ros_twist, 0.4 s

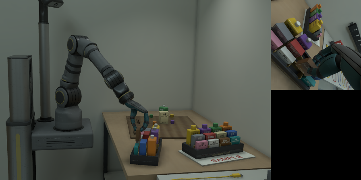R 334 -379 114, -6 -19 -98, 94 -33 1, 12, tips 13 26 105, 17 50 106, 4 50 106. Base. Camera 70 -1605 470, 19 97 -16, 98 -19 2

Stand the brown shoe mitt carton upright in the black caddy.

twist: {linear: {x: 0.000, y: 0.000, z: -0.047}, angular: {x: 0.00, y: 0.00, z: 0.00}}
gripper: {position: 0.000}
thumb: {thumb_x: 0.000, thumb_y: 0.000, thumb_z: 0.000}
index: {index_x: 0.000, index_y: 0.000, index_z: 0.000}
middle: {middle_x: 0.000, middle_y: -0.002, middle_z: -0.002}
cmd_vel: {linear: {x: 0.000, y: 0.000}, angular: {z: 0.000}}
